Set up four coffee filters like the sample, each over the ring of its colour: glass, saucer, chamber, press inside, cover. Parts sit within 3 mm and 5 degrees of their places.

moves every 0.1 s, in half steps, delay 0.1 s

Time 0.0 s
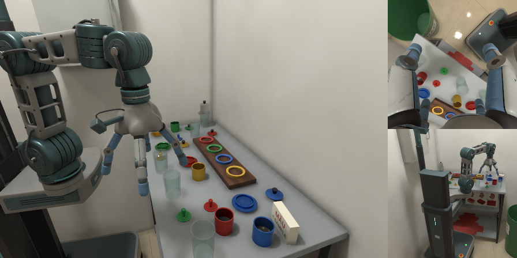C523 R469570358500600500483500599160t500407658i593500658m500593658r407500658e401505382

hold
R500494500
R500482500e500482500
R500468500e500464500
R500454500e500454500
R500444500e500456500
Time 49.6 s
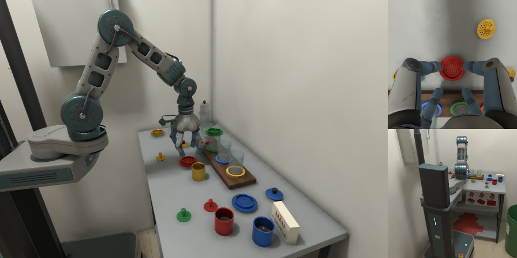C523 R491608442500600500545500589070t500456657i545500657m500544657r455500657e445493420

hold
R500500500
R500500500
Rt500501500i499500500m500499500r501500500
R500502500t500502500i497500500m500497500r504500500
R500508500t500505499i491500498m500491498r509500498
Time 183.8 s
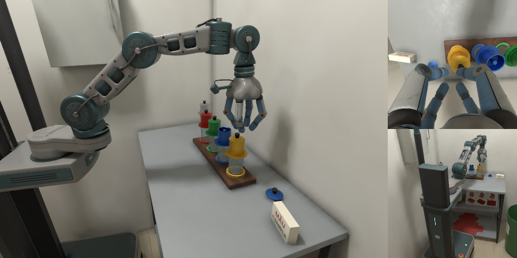C523 R544568406508600501551495586030t500476658i524500658m500524657r475500657e468511406

R563574441503514486500
R558580445503512486500
R554586449503512486500
R547592458503512484500
R537594467503514484500
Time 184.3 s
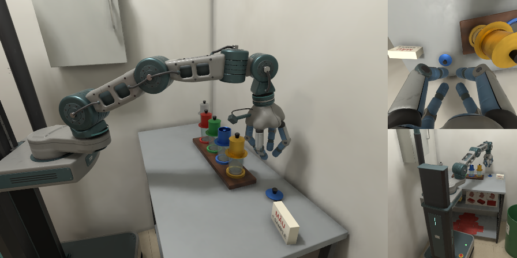C523 R559588392520598502560486579030t500476658i524500658m500524657r475500657e475526398

R524580478501510488500
R513560489499508492500
R506536498499504494500
hold
hold
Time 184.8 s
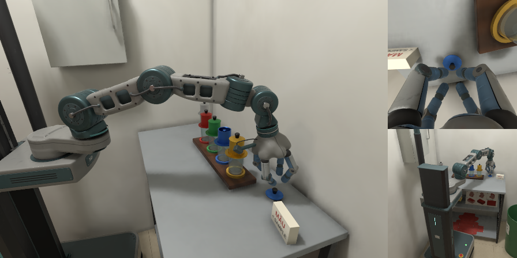C523 R564604388527596501564481574030t500476658i524500658m500524657r475500657e476528397

hold
R500510500
R500524500
R500538500
R500546500
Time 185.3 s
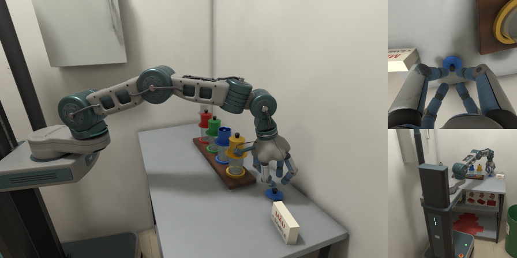C523 R564607388528596501564481575030t500476658i524500658m500524657r475500657e476530397

R500542500
R500530500
R500516500
hold
hold
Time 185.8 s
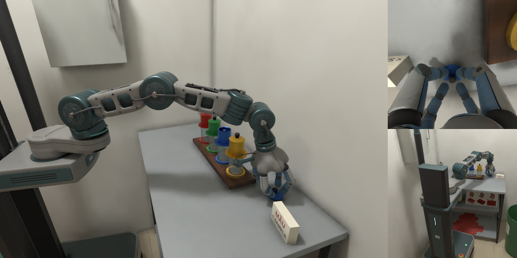C523 R564615388528596501564481575030t500476658i524500658m500524657r475500657e477533397

Rt500505500i495500500m500496500r504500500
hold
Rt500505500i494500500m500496500r504500500
R500500500t500505500i494500500m500495500r505500500
Rt500505500i495500500
Rt500505500i494500500m500495500r505500500
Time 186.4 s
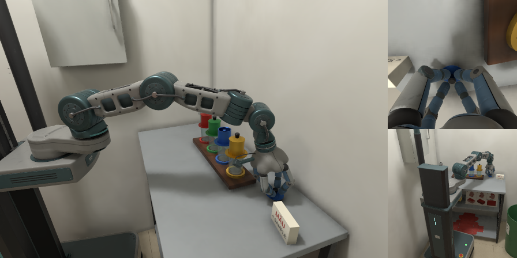C523 R564615388528596501564481575017t500483658i517500658m500519657r481500657e477533397

Rt500505500i494500500m500495500r499500500
Rt500503498i496500497m500496498r504500498
Rt500506496i491500494m500491495r510500495
Rt500508494i488500492m500487492r515500492
Rt500506497i490500495m500490495r512500495
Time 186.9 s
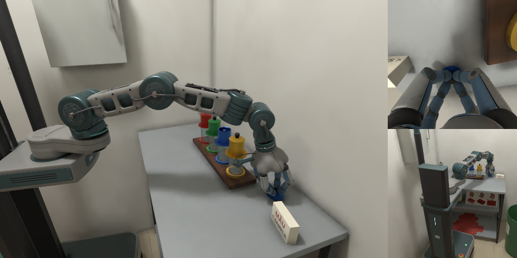C523 R564615388528596501564481575012t500486657i514500657m500517657r482500657e477533397

Rr511500495
Ri491500496
hold
hold
R500498500t500506497i490500495m499490495
R500494500
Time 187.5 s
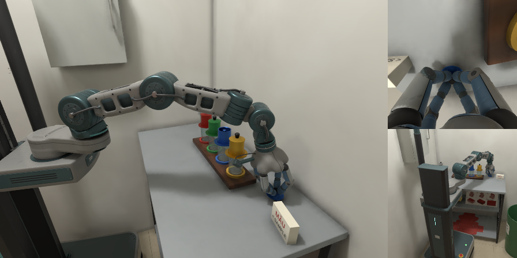C523 R564615388528596501564481575012t500486657i513500657m500516657r482500657e477533397

R500482500
R500464500
R498434502
R497410506
R491396513m499489494r513500494
